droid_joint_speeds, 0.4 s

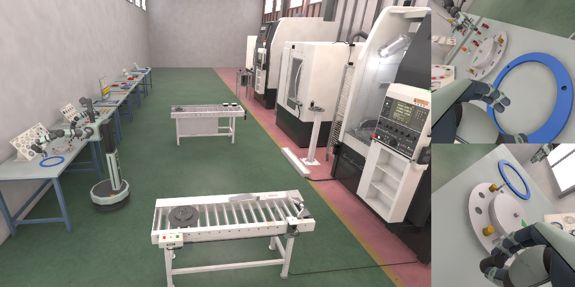R joints 133 59 32 109 29 -30 -109, 447 -243 948, 0 1 -100, 25 97 1, 12, tips 13 26 104, 20 52 106, 6 51 105, -8 34 50. L joints 123 46 19 61 26 -75 -138, 502 405 968, -1 0 -100, 0 100 0, 41, tips 13 -12 104, 20 -66 105, 5 -67 105, -8 -34 56. Torso joints 738. Base. Camera -1120 3157 2307, -12 -91 -41, -99 12 1

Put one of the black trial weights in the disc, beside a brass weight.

[-0.28, -0.68, 0.29, 0.12, -0.29, -0.10, -0.05, 0.99, 0.000, 0.000, 0.000, 0.000, 0.000, 0.000, 0.000, 0.000, 0.000, 0.000, 0.003, -0.001, 0.01, 0.00, 0.00, 0.02, 0.01, 0.01, 0.00, 0.48, 0.000, 0.000, 0.000, 0.000, 0.000, 0.000, 0.000, 0.000, 0.000, 0.000, 0.000, 0.000, 0.000, 0.000, 0.000, 0.000]
